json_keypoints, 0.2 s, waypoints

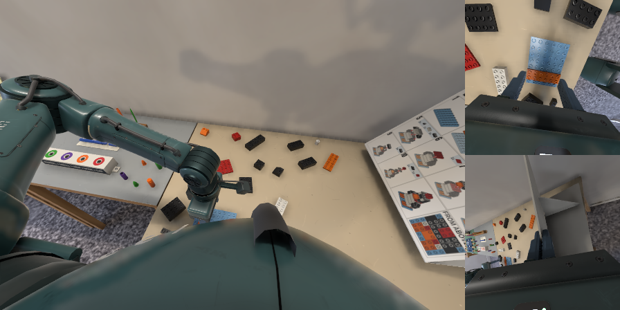R 510 -587 289, 45 46 -76, 5 -87 -50, 3. L 284 106 89, 0 1 -100, -100 7 0, 65. Base. Head 10 50. Camera 105 13 559, 63 11 -76, 17 -99 0
{"right": {"points": [456.6, -642.4, 380.6, 509.8, -576.9, 294.5, 510.8, -596.6, 283.2]}, "left": {"points": [284.2, 105.7, 208.6, 241.6, 109.4, 88.7, 326.3, 103.3, 88.5]}, "base": [0.0, 0.0, 0.000], "head": [0.172, 0.871]}

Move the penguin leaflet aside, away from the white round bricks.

{"right": {"points": [457.3, -649.8, 341.6, 514.3, -588.7, 254.9, 514.2, -606.1, 245.0]}, "left": {"points": [284.4, 105.9, 208.3, 241.8, 109.7, 88.4, 326.5, 103.5, 88.2]}, "base": [-0.5, 0.0, 0.000]}
